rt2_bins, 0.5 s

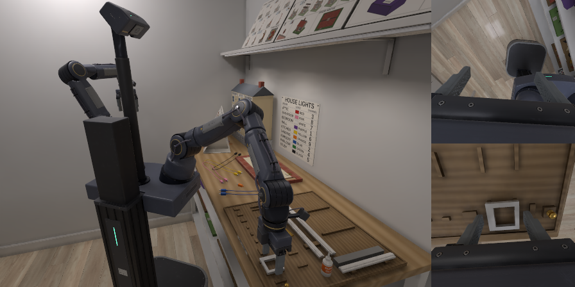R -245 -625 919, 0 0 -100, -81 -58 0, 68. L 321 310 1231, 0 0 -100, 0 -100 0, 110. Base. Camera -807 -672 1471, 89 34 -32, 34 -94 -3

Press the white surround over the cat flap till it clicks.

0 128 128 124 128 128 128 190 128 128 128 128 128 128 0 128 128 128
